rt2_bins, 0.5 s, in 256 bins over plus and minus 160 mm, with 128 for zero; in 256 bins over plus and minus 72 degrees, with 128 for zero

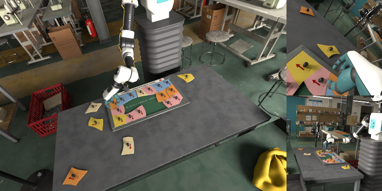R 453 -527 68, 0 -3 -100, 7 -100 3, 19, tips 15 23 124, 15 71 125, 7 43 72, -10 40 64, -21 39 59. Base. Camera 1087 -470 737, -68 15 -72, 34 93 -13

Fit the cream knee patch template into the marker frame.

0 77 58 128 130 128 179 203 128 128 128 128 128 128 128 128 128 128 128 129 128 128 128 128 128 128
